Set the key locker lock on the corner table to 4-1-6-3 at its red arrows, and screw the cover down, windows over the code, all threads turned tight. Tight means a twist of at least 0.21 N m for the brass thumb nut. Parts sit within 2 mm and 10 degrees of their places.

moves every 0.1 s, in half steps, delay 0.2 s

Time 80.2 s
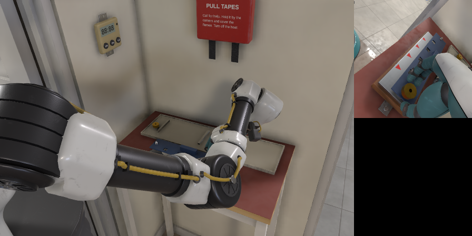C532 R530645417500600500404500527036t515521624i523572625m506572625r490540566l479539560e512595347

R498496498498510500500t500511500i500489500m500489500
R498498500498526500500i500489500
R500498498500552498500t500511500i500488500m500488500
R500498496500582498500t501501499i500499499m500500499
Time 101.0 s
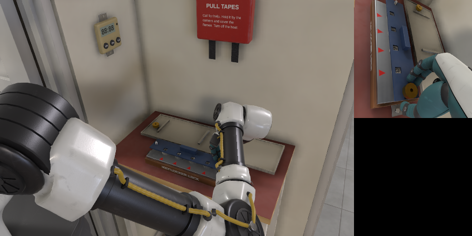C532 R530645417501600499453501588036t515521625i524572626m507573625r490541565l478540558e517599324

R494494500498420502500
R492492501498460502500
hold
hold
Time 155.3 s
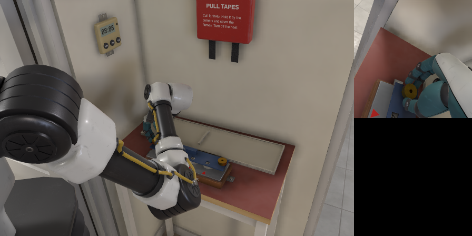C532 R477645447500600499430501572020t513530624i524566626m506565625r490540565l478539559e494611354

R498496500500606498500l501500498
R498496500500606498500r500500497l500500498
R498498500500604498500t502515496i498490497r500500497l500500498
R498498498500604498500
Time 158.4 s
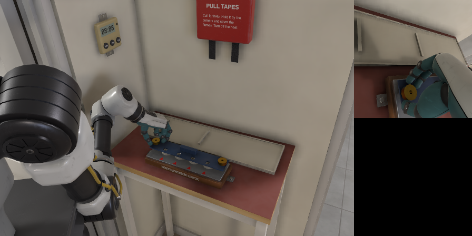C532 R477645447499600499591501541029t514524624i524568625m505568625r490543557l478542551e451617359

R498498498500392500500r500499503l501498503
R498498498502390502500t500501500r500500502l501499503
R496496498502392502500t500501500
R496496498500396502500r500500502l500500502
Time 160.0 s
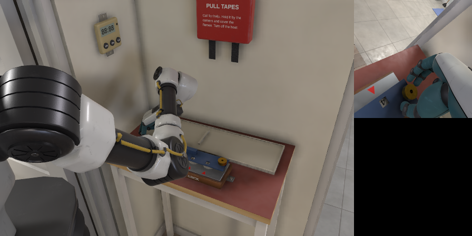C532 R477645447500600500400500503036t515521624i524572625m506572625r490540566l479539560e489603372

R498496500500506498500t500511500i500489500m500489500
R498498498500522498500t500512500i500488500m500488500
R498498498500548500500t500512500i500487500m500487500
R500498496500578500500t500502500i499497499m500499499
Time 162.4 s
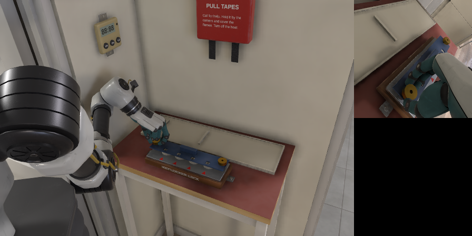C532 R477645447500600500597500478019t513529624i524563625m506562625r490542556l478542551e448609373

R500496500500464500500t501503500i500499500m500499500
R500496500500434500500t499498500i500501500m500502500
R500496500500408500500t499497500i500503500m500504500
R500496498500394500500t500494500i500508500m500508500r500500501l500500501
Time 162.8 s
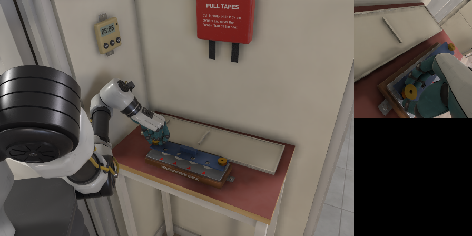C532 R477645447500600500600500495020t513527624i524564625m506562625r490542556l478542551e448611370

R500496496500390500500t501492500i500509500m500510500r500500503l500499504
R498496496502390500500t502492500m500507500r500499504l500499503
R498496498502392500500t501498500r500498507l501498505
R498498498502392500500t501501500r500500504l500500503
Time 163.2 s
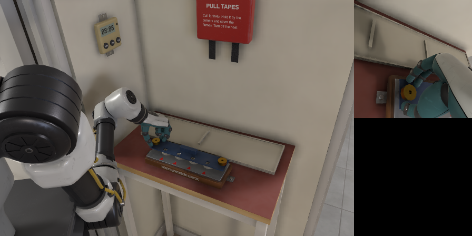C532 R477645447500600499576501565036t514520624i524572626m506572625r490542558l478541553e453619356

R498498498500394500500r500501504l500500503
R496496498500394502500r500500502l500500502
R496496500500394502500r500500502
R496498500500396502500r500499501
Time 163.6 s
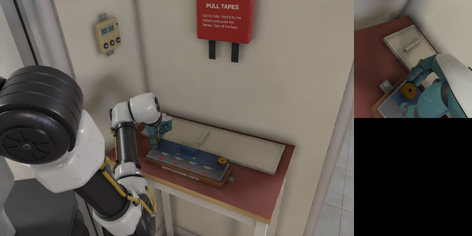C532 R477645447501600499507500600038t515520624i524574626m506573625r490542563l478540557e471621347

R498498498498394502500r500499501l501500501
R498496498498392502500
R498496500498394502500r500499501
R498494500498392502500l500499501
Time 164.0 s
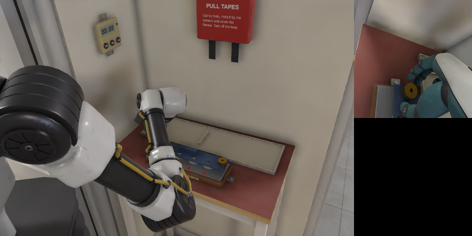C532 R477645447502600500435501576038t515520624i524574626m506573625r490541565l478540559e491613351

R498494500498396504500
R496494498500432504500
R496494496500470502500
hold
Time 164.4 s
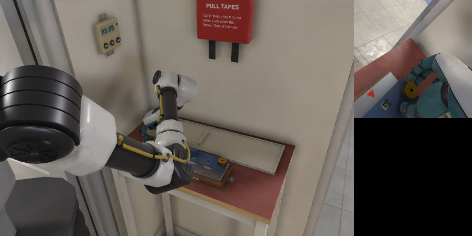C532 R477645447500600500401500512038t515520624i524574626m506573625r490540566l478539560e491605368

hold
R500496498498504500500t500505500i500495500m500496500
R498496500498510500500t500512500i500488500m500489500
R498496500500516500500t500512500i500487500m500489500
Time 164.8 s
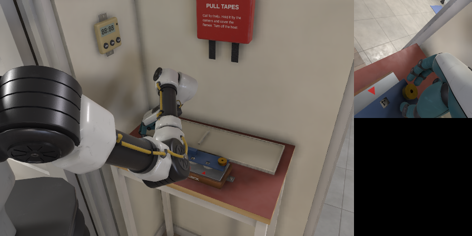C532 R477645447500600500400500506038t515520624i524573626m506573625r490540566l478539560e489604371

R498498498500526500500t500511500i500488500m500489500
R500498496500550500500t501504499i499496499m500499500
R500498496500570498500t503518494i498491497m500494497r500501498l501500498
R500500496500580498500t505530487i497486493m499488493r500500497
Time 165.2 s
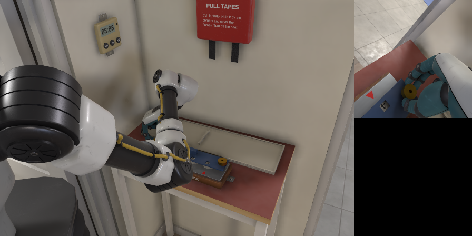C532 R477645447500600499402500522020t514528625i525563627m506564626r490540566l478539560e491605368

R500498498502582500500t505532486i497483493m499485492l501500497
R498498498502582500500t505533486i496480493m499483493r500500497l501500497
R496496498500578500500r500500497
R498496498500560500500t505529488i496481493m500486494r500500497l501500498
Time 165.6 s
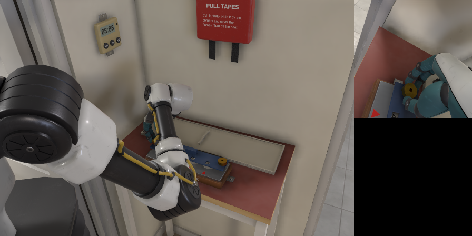C532 R477645447500600500431500572018t514531624i525564626m506564625r490540563l479539557e494610355

R498496500502542498500t506532486i497480492m500484493r500500497l500500498
R498496500500534498500l500500498
R500496500500534500500t507533486i497481493r500501497l500500498
R500496498500534500500l500501498
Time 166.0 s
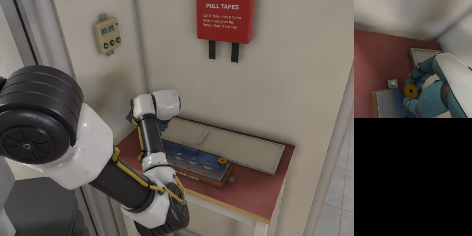C532 R477645447500600500465500594018t513530624i524563626m506563625r490540560l479539554e488615348

R498496498500532498500
R500496500500532498500
R500496500500532498500t509533486r499501499l500501499
R500496500500524498500
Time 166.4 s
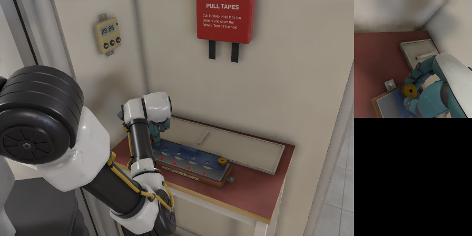C532 R477645447500600500488500599018t512530624i525563626m506563625r491541557l479540552e481618346

R500496500500516500500
R500496500500512500500t510533486r500502499l500501499
R500496500500512498500
R500496500500512498500
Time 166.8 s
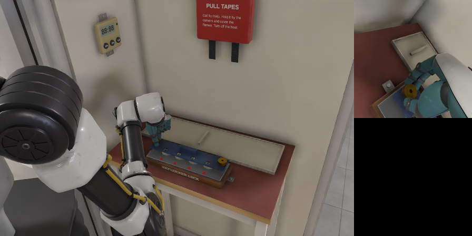C532 R477645447499600500504500600018t512530624i525563626m506564625r490541557l478541551e476620346

R500496500500512500500
R502498500500510500500
R502498498500510498500
R502496498500512498500
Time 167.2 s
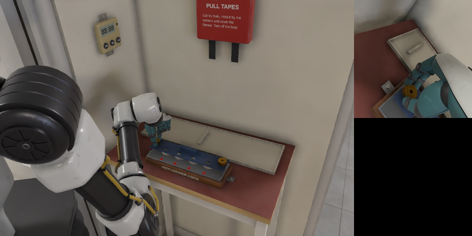C532 R477645447499600500512500599018t515530624i524562625m506564625r490543556l478542551e473620347

R502496498500512500500
R502496498500512500500
R502496498500514498500t509534485m499483492
R502496498500520498500
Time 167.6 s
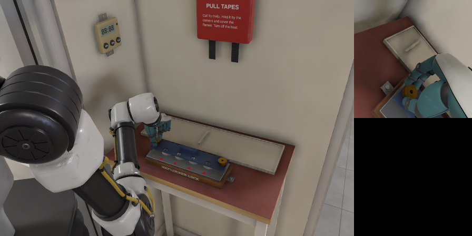C532 R477645447499600500520500598018t514530624i524561625m506564625r490543556l478542551e471621347

R502496498500528498500
R502496498498534500500
R502496498498532500500
R504496498500526498500
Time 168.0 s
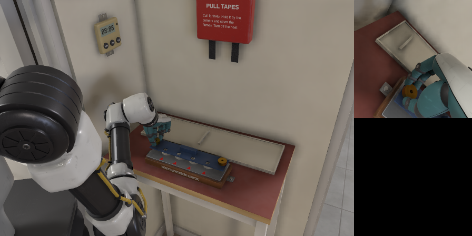C532 R477645447500600500535500594017t514530624i525561625m505564625r490543556l478542551e466621347

R504496498500518498500
R504496498500514498500
R504496498500512498500
R504496498500512498500
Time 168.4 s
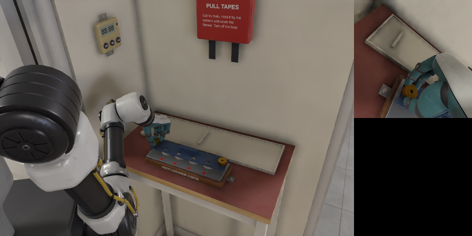C532 R477645447500600500549500587016t513531624i525561625m505563625r490543556l478542551e461621349

R504496498500512500500
R504496498500512500500
R504496498498512498500t513533485m500483492
R504496498498512498500
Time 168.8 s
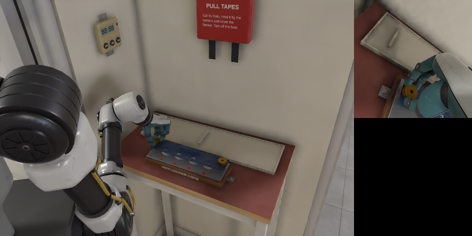C532 R476645447499600500556500583016t512531624i525561625m505563625r490543556l478542551e459621350

R504496498500512498500
R504496498500514498500
R504496498500514500500
R504496498500512500500
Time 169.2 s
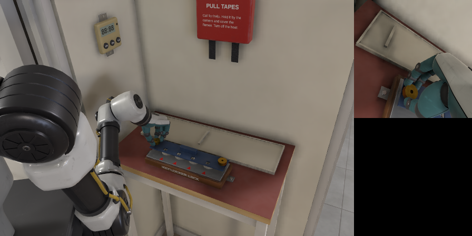C532 R476645447500600500562500578016t512531624i525560625m505563625r490543556l478542551e458621351

R504496498500512498500t515533485i495483493
R504496498498512498500
R504496496498514500500
R506496496500514500500
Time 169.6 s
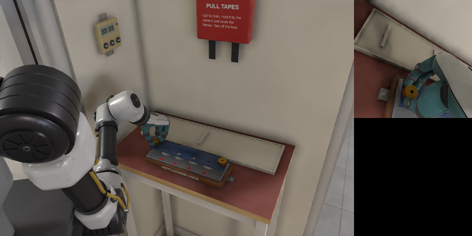C532 R476645447500600500568500573016t512530624i525560625m505564625r490543556l478542551e456620352

R506496496500514498500
R504496496500522498500
R504496496498530498500
R506496496498526498500
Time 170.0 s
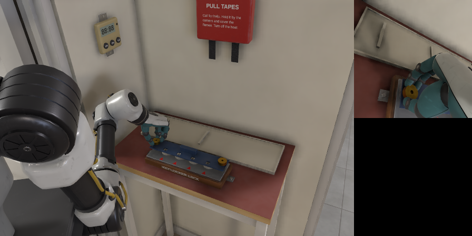C532 R476645447500600500573500568017t513530624i524561625m505563625r490543556l478542551e455620353

R506496496500518498500
R506496494500514500500
R506496494498514500500
R506496494498514498500
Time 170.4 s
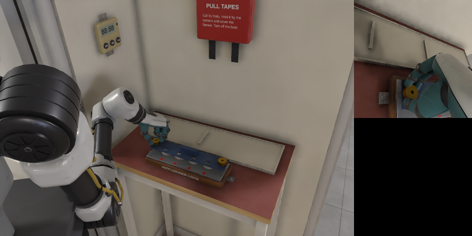C532 R476645447500600500584500555017t513530624i524560625m505564625r490543556l478542551e452619356

R506496494500516498500t515535484i497484493
R506496494500524500500
R506496494498530500500
R504496494498522498500
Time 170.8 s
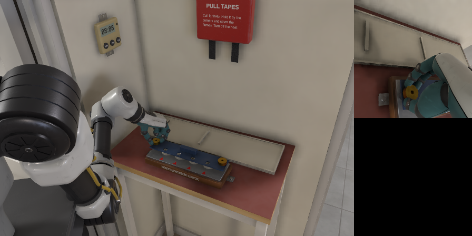C532 R476645448500600500587500549017t512530624i524560625m505563625r490543556l478542551e451618357

Rt517535484i495484493m500482491
hold
hold
R498496496500500500500t519535484
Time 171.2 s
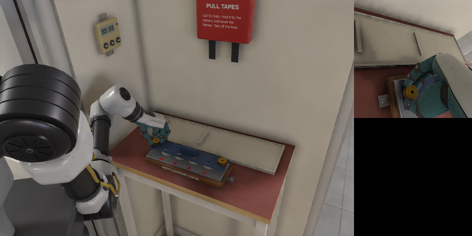C532 R476645447500600500593500538016t511530624i526559625m506564625r490543556l478542551e450617360

hold
R500496496
hold
R498496498500500500500
hold
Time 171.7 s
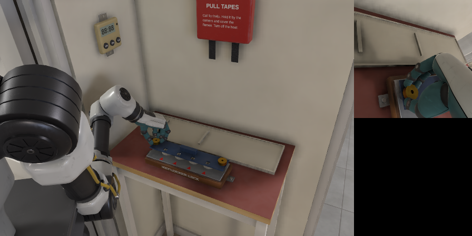C532 R476645447500600500592500539016t511530624i526559625m506564625r490543556l478542551e449617360

hold
hold
Rt514525491i496488496m499486494
R502496496500506500500t505508499i499497499m500496499
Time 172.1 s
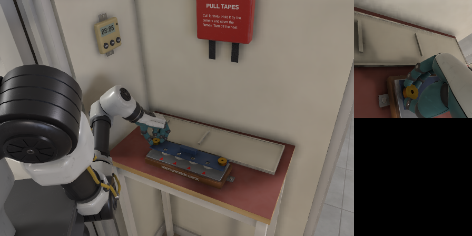C532 R476645447500600500592500540016t512530624i526559625m506564625r490543556l478542551e450617359

R506496494498508500500t500499500i500501500m500501500
R506496494498508500500t501497500i500503500m500503500
Rt502495500i500507500m500505500
Rt504484499i501518499m500517500r500499502l500499501
Rt504483499i498519500m500512500r500498506l501498505
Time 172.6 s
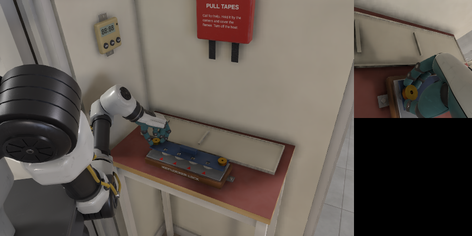C532 R477645447500600500593500537021t510527624i526562625m506566625r490543556l478542551e450617360

Rt503490500i498512500r500499504l500498504
Rt501499500r500497504l501499506
Rr500499505
Ri499499500l501500504
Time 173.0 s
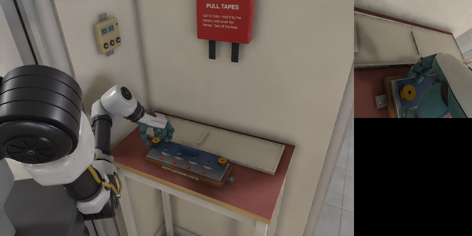C532 R477645447500600500593500536053t515511624i525580625m506579625r490541560l478540554e450617360

R498496498l500500502
R498492498r500500502
R498480498
R498466496500498498500
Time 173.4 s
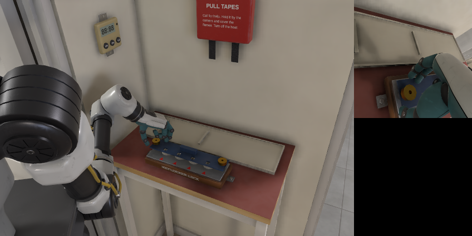C532 R477645447500600500593500536050t515514624i524579625m506579625r490540565l479539559e450617360

R499448488500494498500
R502434476500488500500
R505426460500480500500
R506428445500472500500
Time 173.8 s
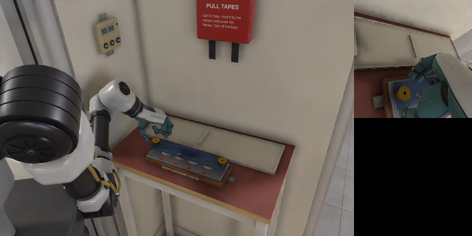C532 R477639446500600500593500538050t515514624i524579625m506579625r490540566l478539559e450617361

R506438441500470500500
R506450449500472500500
R504466466500480500500
R501480480498490500500
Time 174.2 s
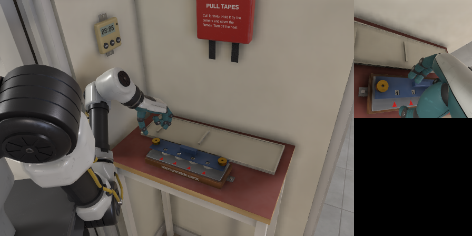C532 R479624436500600500584500554050t515514624i524579625m506579625r490540566l478539559e452619356

R499492492498496500500
hold
R498498498
hold
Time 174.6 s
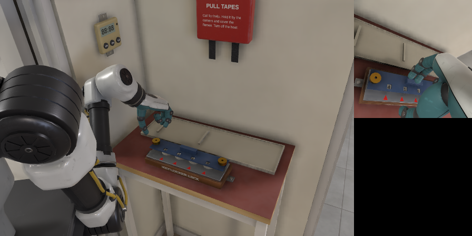C532 R480620431500600500578500562050t515514624i524579625m506579625r490540566l478539559e455620353

hold
hold
hold
hold
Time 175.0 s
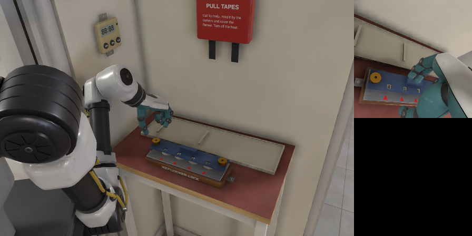C532 R480620431500600500578500562050t515514624i524579625m506579625r490540566l478539559e455620353

hold
hold
hold
hold
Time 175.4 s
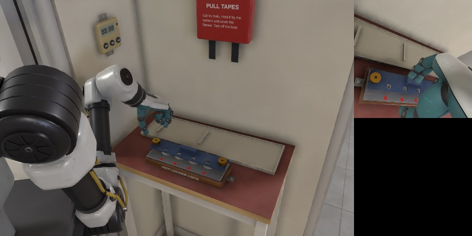C532 R480620431500600500578500562050t515514624i524579625m506579625r490540566l478539559e455620353

done
